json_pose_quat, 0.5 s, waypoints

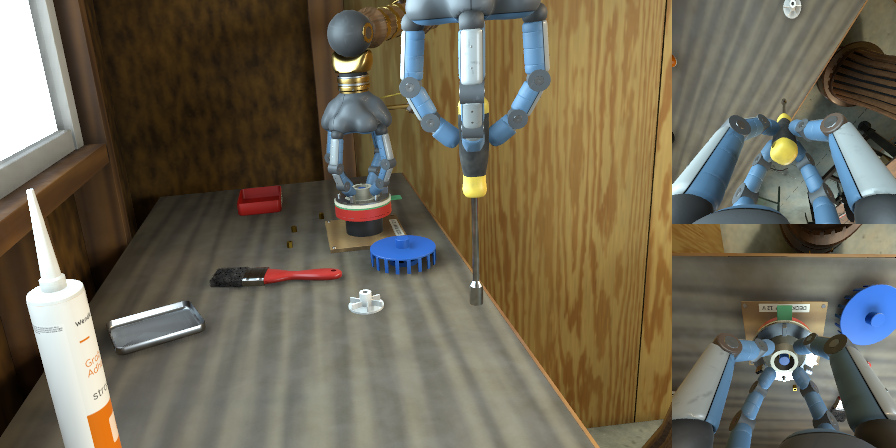R 626 -315 1048, 0 0 -100, 77 63 0, 44, tips 0 -32 179, 32 0 179, 0 32 178, -32 1 179. L 618 249 1249, 0 0 -100, -38 -92 0, 26, tips 0 23 177, 22 0 178, 0 -23 178, -21 0 177. Base. Camera 863 868 1383, -14 -94 -32, -98 18 -9
{"right": {"position": [0.626, -0.315, 1.048], "rotation": [0.001, 0.429, 0.903, 0.001], "gripper": 0.044, "thumb": [0.000, -0.032, 0.179], "index": [0.032, 0.000, 0.179], "middle": [0.000, 0.032, 0.178], "ring": [-0.032, 0.001, 0.179]}, "left": {"position": [0.618, 0.249, 1.249], "rotation": [0.001, 0.981, -0.196, 0.002], "gripper": 0.026, "thumb": [0.000, 0.023, 0.177], "index": [0.022, 0.000, 0.178], "middle": [0.000, -0.023, 0.178], "ring": [-0.021, 0.000, 0.177]}, "base": [0.000, 0.000, 0.000]}

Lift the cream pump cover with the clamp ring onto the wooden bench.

{"right": {"rotation": [0.000, 0.428, 0.904, 0.001], "gripper": 0.021, "thumb": [0.000, -0.025, 0.179], "index": [0.025, 0.000, 0.178], "middle": [0.000, 0.024, 0.178], "ring": [-0.024, 0.000, 0.178]}, "left": {"position": [0.617, 0.249, 1.250], "rotation": [0.001, 0.981, -0.195, -0.001], "gripper": 0.012, "thumb": [0.000, 0.008, 0.169], "index": [0.006, -0.003, 0.170], "middle": [0.001, 0.001, 0.163], "ring": [-0.006, 0.001, 0.169]}, "base": [0.000, 0.001, 0.001]}
